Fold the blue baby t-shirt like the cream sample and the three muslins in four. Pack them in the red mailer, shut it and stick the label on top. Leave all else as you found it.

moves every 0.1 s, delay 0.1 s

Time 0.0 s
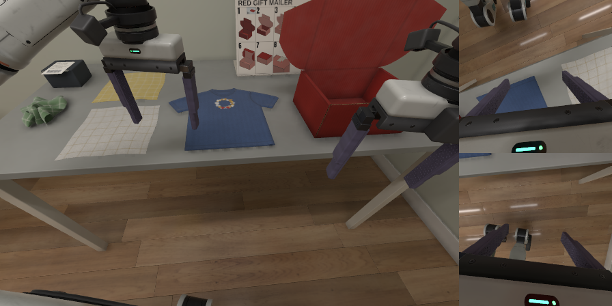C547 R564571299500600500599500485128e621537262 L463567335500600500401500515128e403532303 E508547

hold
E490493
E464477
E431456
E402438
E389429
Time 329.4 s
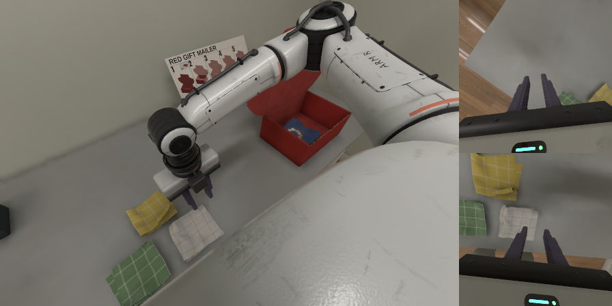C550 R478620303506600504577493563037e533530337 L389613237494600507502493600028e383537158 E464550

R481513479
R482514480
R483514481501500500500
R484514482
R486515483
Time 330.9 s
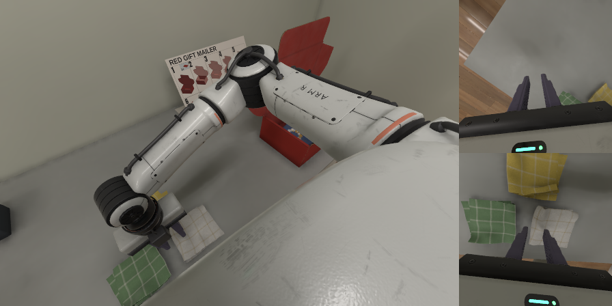C550 R462634285507600505577491563037e511542328 L389614237494600507502493600028e383537158 E464550

R501514501
R500513501499500501500
R500514501
R500513501
R500513500
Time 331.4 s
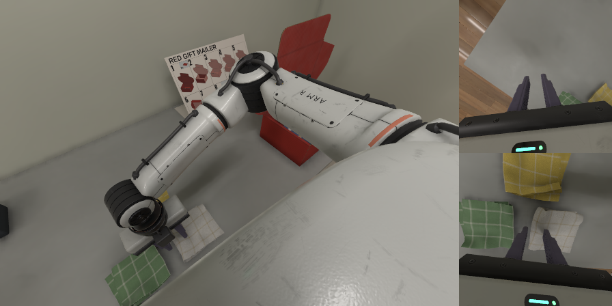C550 R462640286505600504577493563037e512545328 L389612237494600507502493600028e383537158 E464550

R500511500
R500507500
R500502500
hold
hold
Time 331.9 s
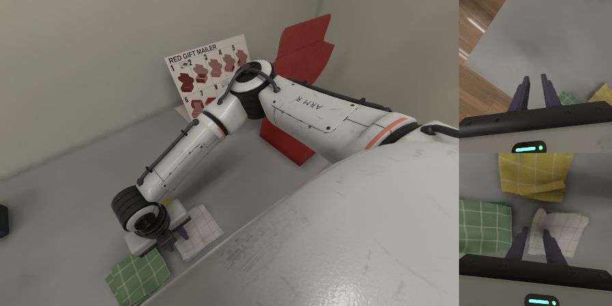C550 R462644286505600505577493563037e512548327 L389612237494600507502493600028e383537158 E464550

R501500501500500500494
R502500502500500500488
R502500502
R502500502500500500493
R502500501
R502500501500500500492
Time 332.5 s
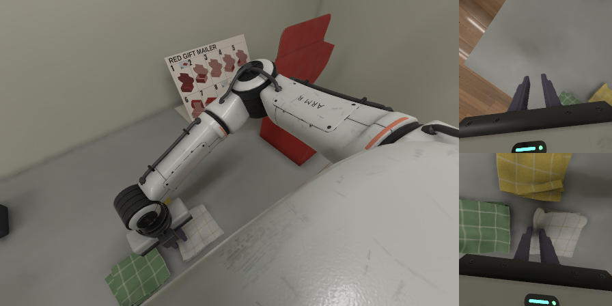C550 R463644287505600504577493563019e513548328 L389612237494600507502493600028e383537158 E464550

R502500502
R502500502500500500497
R502500502
R502500502500500500495
R502500502
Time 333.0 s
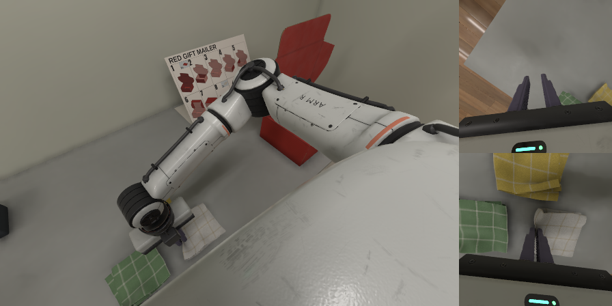C550 R464644287505600504577493563005e514547329 L389612237494600507502493600028e383537158 E464550

R502501502
hold
hold
hold
R501497500500500500514
R500495499499500501512
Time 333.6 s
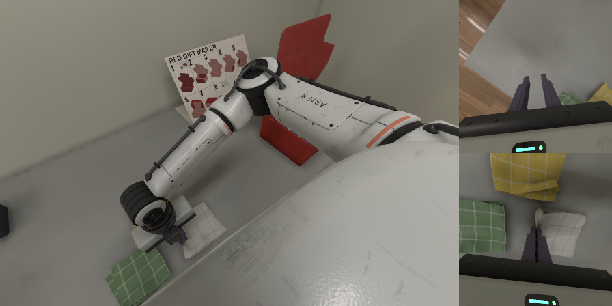C550 R465644288505600505577493563002e514547329 L389612237494600507502493600028e383537158 E464550

R499494499
R499495499499500501524
R499495500
R499496500499500501524
R499498499e499495500
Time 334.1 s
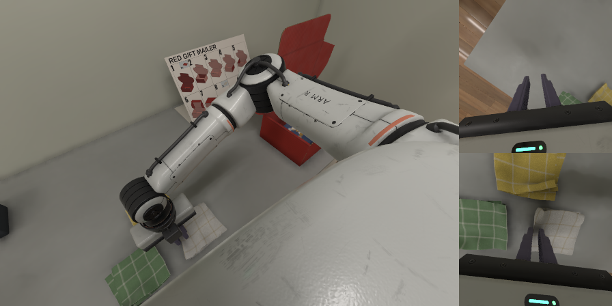C550 R464641288504600503577495563014e516546330 L389612237494600507502493600028e383537158 E464550

R498499499e499497500
R498500499500500501500
R500503499
R500505499
R499507500
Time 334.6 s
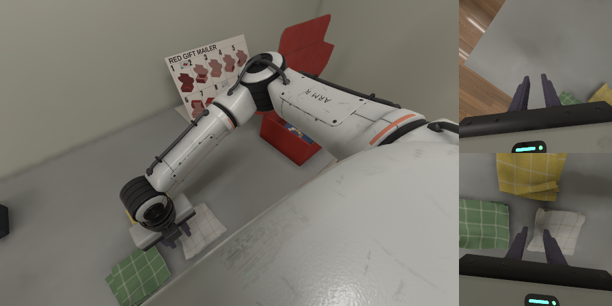C550 R464641287502600503577497563038e516546330 L389612237494600507502493600028e383537158 E464550

R500507500
R500507500
R500505500
hold
hold
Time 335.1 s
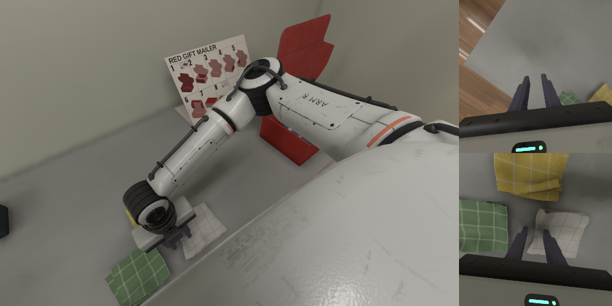C550 R464645287502600502577497563038e515548330 L389612237494600507502493600028e383537158 E464550

R501496500
R502492501
R502494502
R504498503
R504499503
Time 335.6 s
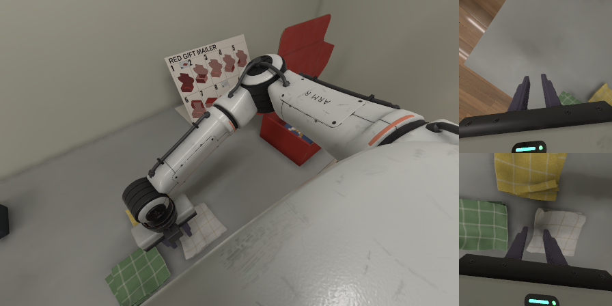C550 R464642288502600503577497563038e516546330 L389612237494600507502493600028e383537158 E464550

R504500503
R503502502
R501504501
R500506501
R500507500500499500494
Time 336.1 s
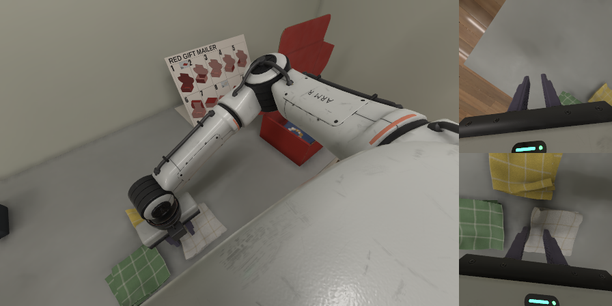C550 R466643289502600502577497563038e518547331 L389612237494600507502493600028e383537158 E464550

R500505499
R499502499500500500487
R498502499
R498502498499500500490
R498502498
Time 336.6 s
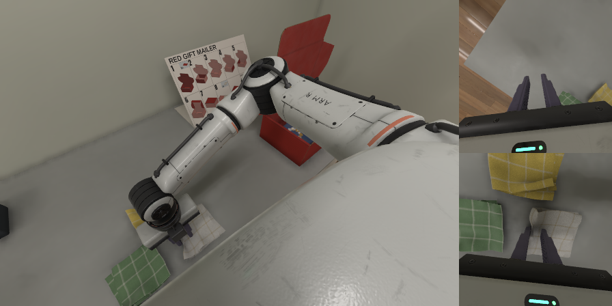C550 R465644289502600503577497564018e517548331 L389612237494600507502493600028e383537158 E464550

R499502499500500500494
R499502499
R499503499500501500495
hold
R499502499500500500495e497498499
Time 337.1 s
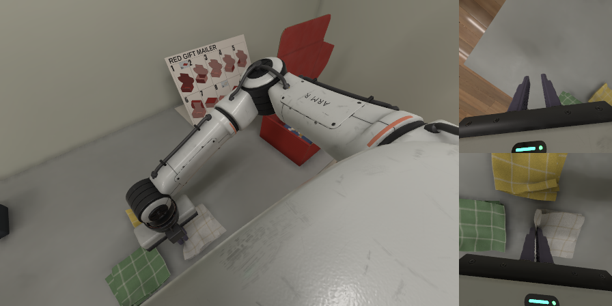C550 R464645288502600502577497563005e517548330 L389612237494600507502493600028e383537158 E464550

hold
R499502499
hold
R499502499
hold
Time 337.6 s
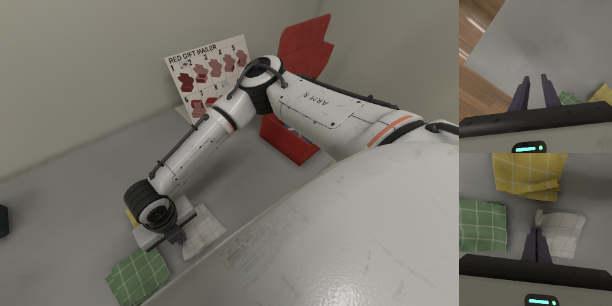C550 R464644288502600503577496563002e516547330 L389612237494600507502493600028e383537158 E464550

hold
R500497499499500501514
R500493499498500502517
R501493501
R501495501499500501519
R501497501499500501500
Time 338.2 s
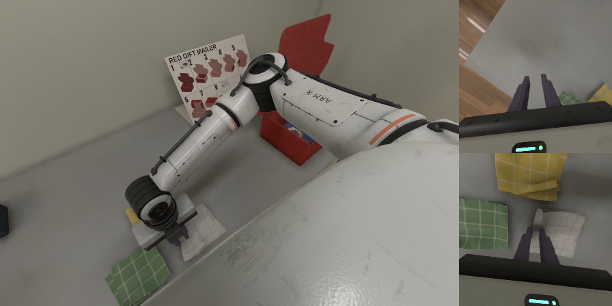C550 R464642288501600501577499564019e518546331 L389612237494600507502493600028e383537158 E464550

R501498501499500501511
R501498501499500501500
R501499501499500501500
R501501501
R501503500
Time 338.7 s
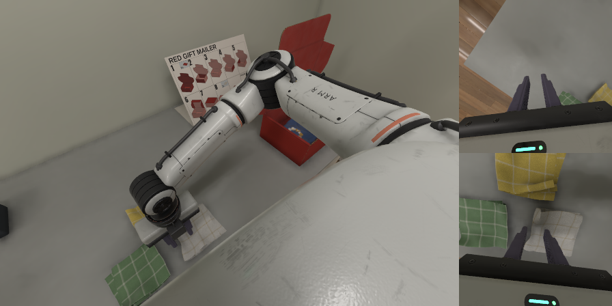C550 R465641288499600499577502564040e520545332 L389612237494600507502493600028e383537158 E464550

R500505500
R500506500
R500507500
R500507500
hold
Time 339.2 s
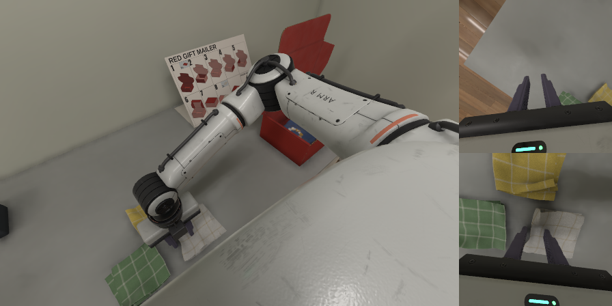C550 R465644288499600499577502564040e520547332 L389612237494600507502493600028e383537158 E464550

hold
hold
hold
R501502501500500501494
R501502501500500501488
R502502502
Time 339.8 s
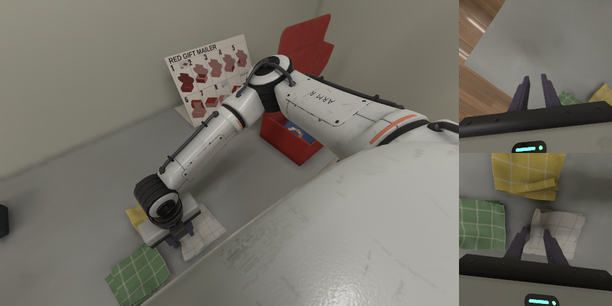C550 R465644288498600499577502564040e520547332 L389612237494600507502493600028e383537158 E464550

R502502502499500500483
R503502502
R503502502500500500477
hold
R501502501500500500490
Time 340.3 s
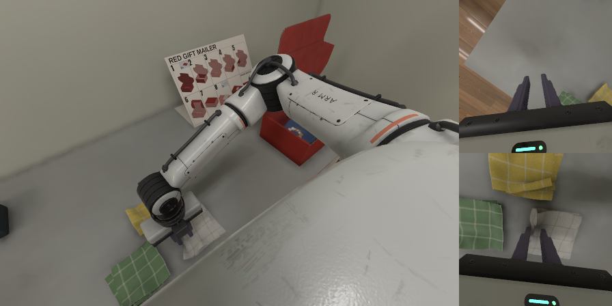C550 R466644289498600499577502564018e521547333 L389612237494600507502493600028e383537158 E464550

R502502501500500500491
R503502502
R503503502500500500497
R503503502
R504503502
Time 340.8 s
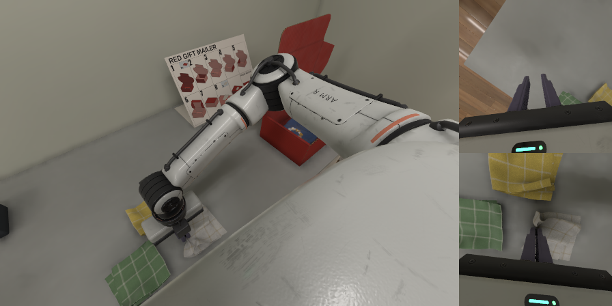C550 R466644290497600499577502564003e522547333 L389612237494600507502493600028e383537158 E464550

hold
R503503502
hold
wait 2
R501503500500500499506
R500503500500500499509
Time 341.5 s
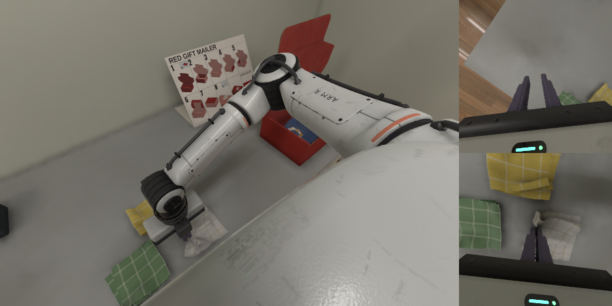C550 R467644290498600499577503564003e523547333 L389612237494600507502493600028e383537158 E464550

R501503501
R502503501500500500514
R503503502
R504503502500500500505
R504503503
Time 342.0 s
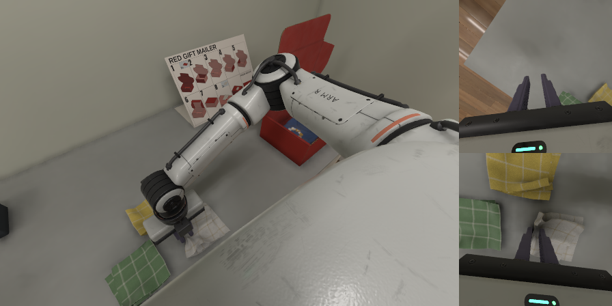C550 R467644290498600499577502564017e523547333 L389612237494600507502493600028e383537158 E464550

R504503503500500499504
R504503503
hold
R503503503
R504503503
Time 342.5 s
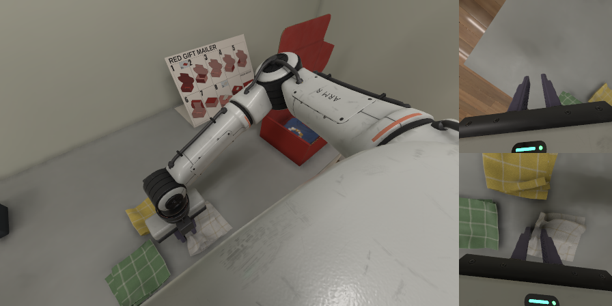C550 R468644291498600499577502564025e524547334 L389612237494600507502493600028e383537158 E464550

hold
hold
hold
R501497500500501500505
R502492500500501500510e502492502
R501492499
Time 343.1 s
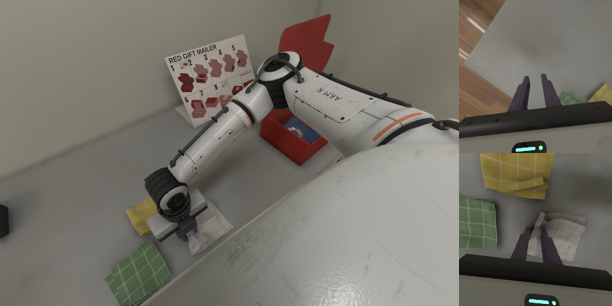C550 R469643291498600499577502563025e525545334 L389612237494600507502493600028e383537158 E464550

R502495499500500500514
R502497501
R503498502500500500509
R503499501
R503500501
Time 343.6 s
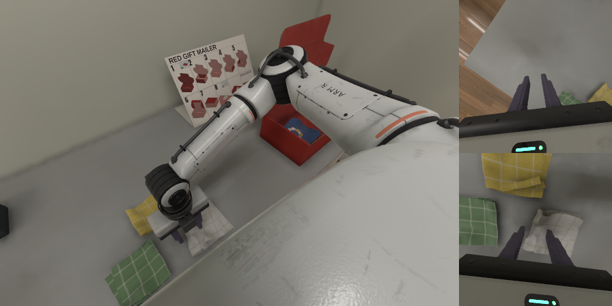C550 R470641292498600499577502563052e526544335 L389612237494600507502493600028e383537158 E464550

R502502500
R501503500
R501505500
R501507500
R500508500
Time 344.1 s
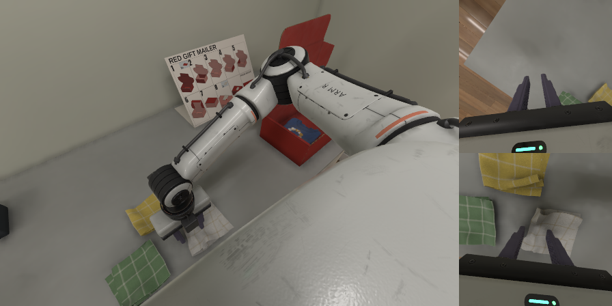C550 R471642292498600499577502563052e527545335 L389612237494600507502493600028e383537158 E464550

R500507500500500500493
R501505500
R502503501500500500487
R502503502
R503503502499500501491
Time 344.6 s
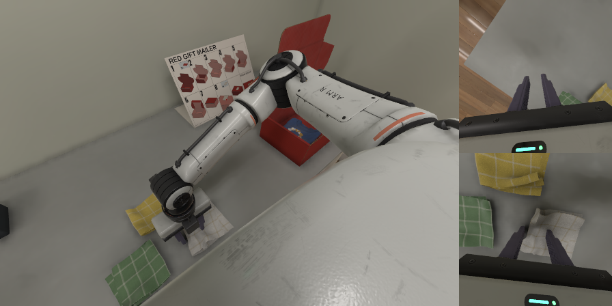C550 R471644292499600500577501563042e527546335 L389612237494600507502493600028e383537158 E464550

R503503502
R504503502500500500490
R505503503500500499490
R504503503499499500495
R504503503
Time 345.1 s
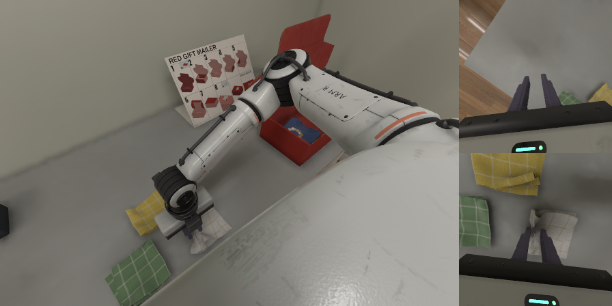C550 R473644293498600499577502563023e528546335 L389612237494600507502493600028e383537158 E464550

R505503503500500500492
R505503503
R505503503500500499495
R505503503
R505503503
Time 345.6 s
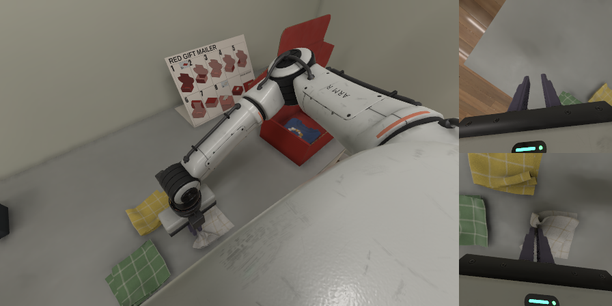C550 R474644295498600499577502564007e531546336 L389612237494600507502493600028e383537158 E464550

R505503503
R505503503
hold
hold
R502503501
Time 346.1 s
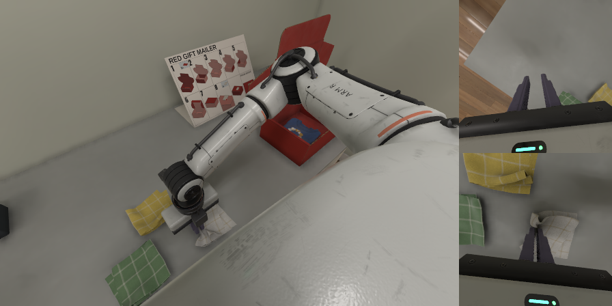C550 R476644296498600499577502564007e532546336 L389612237494600507502493600028e383537158 E464550

hold
R502502501
R502499501
R502494501
R501489501501500499495e499491501
R500486501e498488501
R500485501
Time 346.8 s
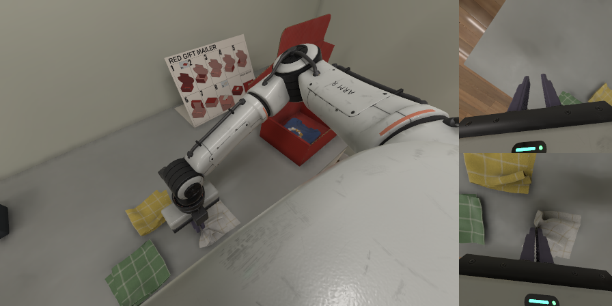C550 R476642296499600499577501564005e533544337 L389612237494600507502493600028e383537158 E464550

R501483502
R503481503501500499500
R503478504
R504474506501500499500
R506472509501500498500
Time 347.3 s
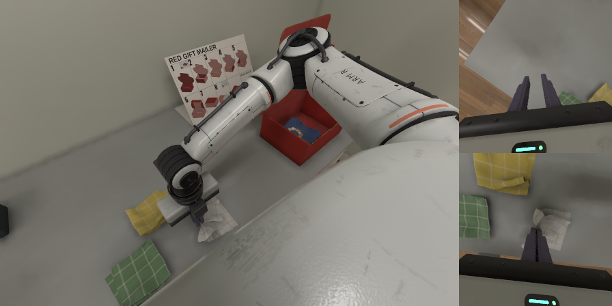C550 R477630298500600501577499564002e536536338 L389612237494600507502493600028e383537158 E464550

R507470510e513480502
R508469511e515479501
R510469512501500498500
R511471514
R511474515
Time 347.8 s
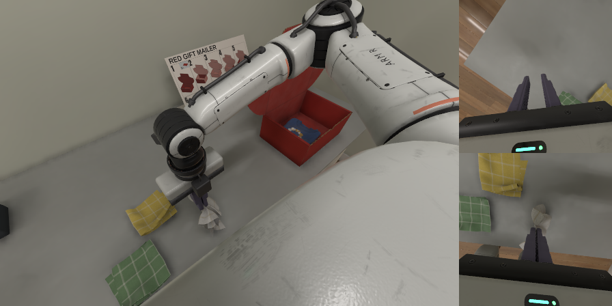C550 R482614304502600503577497564002e544526338 L389612237494600507502493600028e383537158 E464550

R512477515501501498500
R514479517
R516480519501500498500
R520481522501500498500
R522482526502500498500e529492496
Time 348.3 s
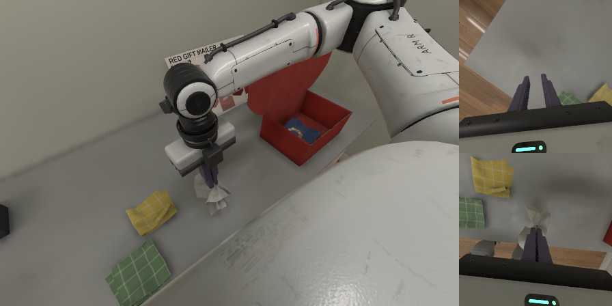C550 R490602313505600504577494563002e557521338 L389612237494600507502493600028e383537158 E464550

R525482528502500498500e531493494
R528482530502500498500e534497493
R531483532502500498500e534498491
R532484535502500498500
R533485536501500497500
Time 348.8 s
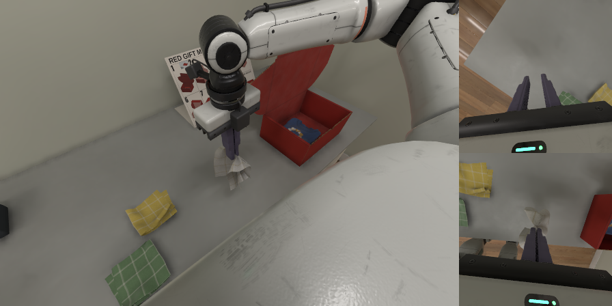C550 R505592329507600507577490563002e576519333 L389612237494600507502493600028e383537158 E464550

R531486534501500497500
R520492521
hold
hold
hold
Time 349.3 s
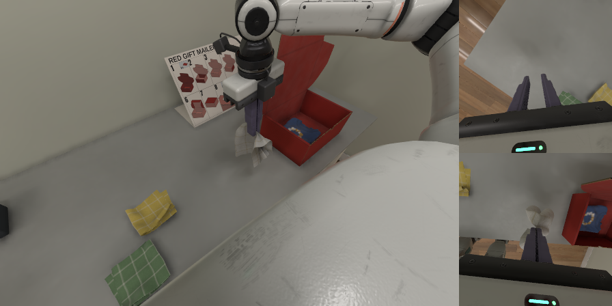C550 R515587341510599508577488563002e584521330 L389612237494600507502493600028e383537158 E464550

R500500500
hold
R501499501
R512496512501500500500
R526492527502500499500
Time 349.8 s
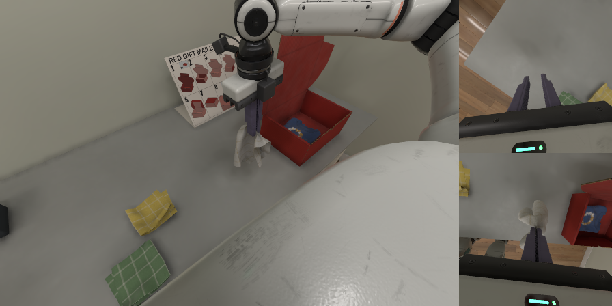C550 R516587341510599508576487563002e586521330 L389612237494600507502493600028e383537158 E464550

R534491535
R535492536501500498500
R534494534502500497500e517503490
R533496533
R534498532502500498500
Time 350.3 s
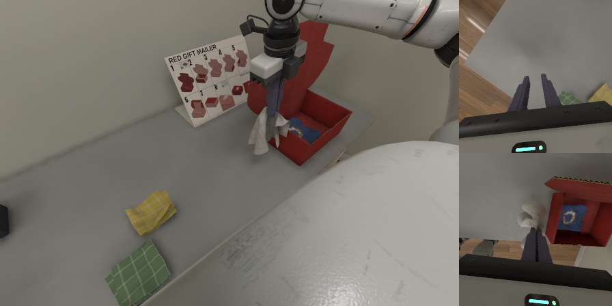C550 R532583358512599510576485563002e594524325 L389612237494600507502493600028e383537158 E464550

R535500532502500497500
R536501534503500497500
R537501535503500497500
R538502535503500498500
R538502535503500498500
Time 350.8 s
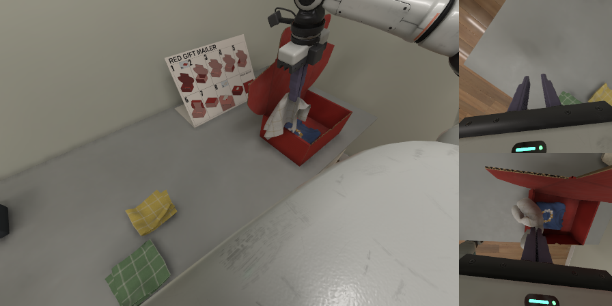C550 R552583376516598512576480562002e600527321 L389612237494600507502493600028e383537158 E464550

R537502534503500497500
R535502533502500497500e498497501
R532503530502500497500e497496502
R529503527503500497500
R524504522503500497500
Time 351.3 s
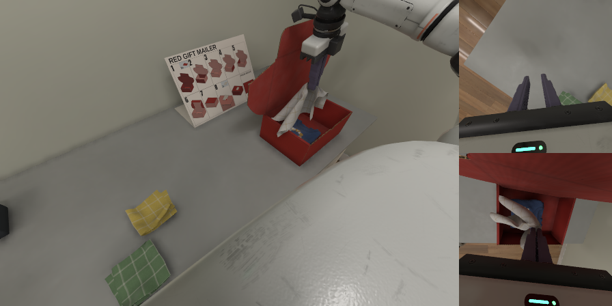C550 R571584393519597515575476562002e600528321 L389612237494600507502493600028e383537158 E464550

R518504517503500498500
R513506513503500498500
R510510509
R508516508501500499500
R507521507501500499500
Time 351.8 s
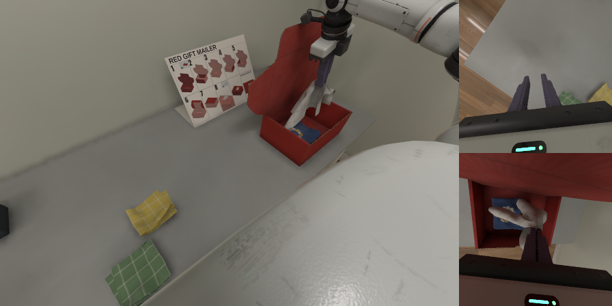C550 R581588402523596519574470560002e599528322 L389612237494600507502493600028e383537158 E464550

R506525505
R506528504501500499500
R505531503501500499500
R502532503
R501523501501500500500
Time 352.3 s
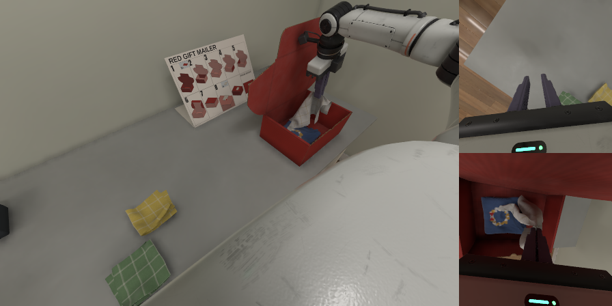C550 R584602405525595520573468560002e598531323 L389612237494600507502493600028e383537158 E464550

hold
hold
hold
hold
hold
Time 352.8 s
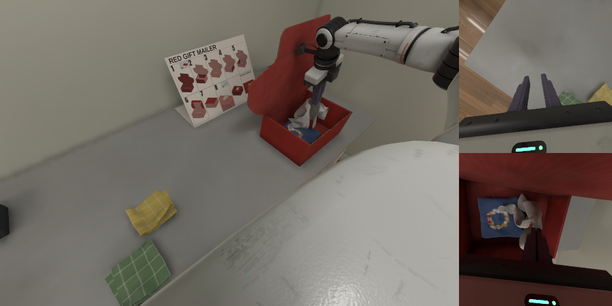C550 R585608405525595521573468560002e598533323 L389612237494600507502493600028e383537158 E464550

hold
hold
hold
hold
hold
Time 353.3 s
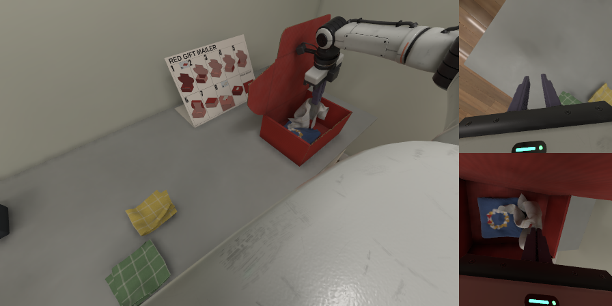C550 R585608405525595521574468560002e598533323 L389612237494600507502493600028e383537158 E464550

R499488499
R498475497500500499500
R498470495e503491496
R497471495
R496472494500500499500
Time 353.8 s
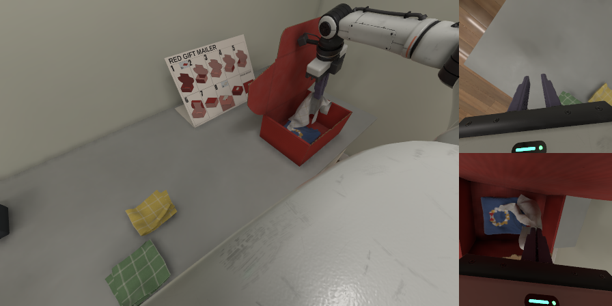C550 R584599404525595521573467560002e599531322 L389612237494600507502493600028e383537158 E464550

R496472493
R495472492
R495472492501500500500
R494472491502499502500
R494471490502499504500
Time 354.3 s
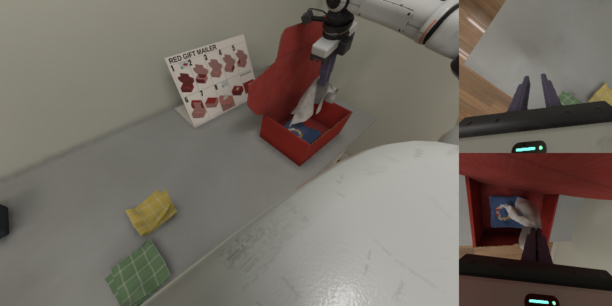C550 R581583400526594522573466560002e601528320 L389612237494600507502493600028e383537158 E464550

R493468488501499505500
R492467487501498505500
R491468485502498505500
R490470484502499505500
R488472484502499505500
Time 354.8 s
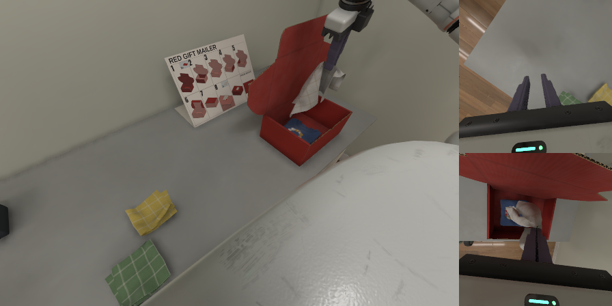C550 R577566393516595527574470561002e605528316 L389612237494600507502493600028e383537158 E464550

R487476484502498506500
R485483484502498506500
R483490484501499505500
R480495483500499505500
R477498482499499505500
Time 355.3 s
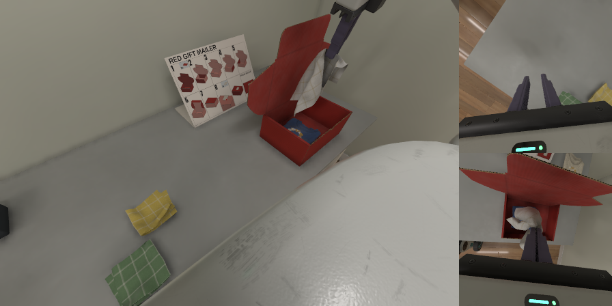C550 R569555384505595531575476561002e608529314 L389612237494600507502493600028e383537158 E464550

R474500479498500504500
R471501477498500504500
R467500475499500505500
R468500475498499505500
R479500484
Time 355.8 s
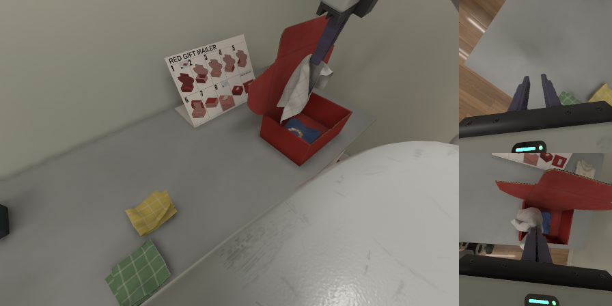C550 R555555373498595530577482562002e608529314 L389612237494600507502493600028e383537158 E464550

R493500495499500501500
hold
hold
R500500500
R495500496
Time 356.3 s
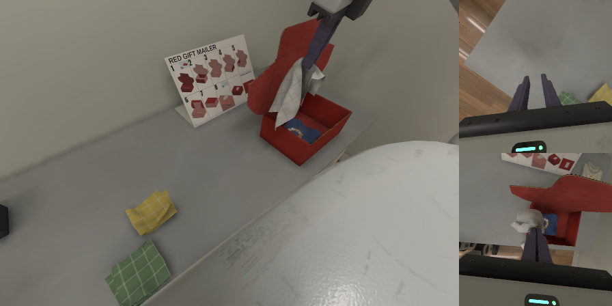C550 R550555369496596528577485562002e607528315 L389612237494600507502493600028e383537158 E464550

R480500485500500502500
R465500474499499504500
R459500469498499505500
R458500468498500505500
R459500468498500504500
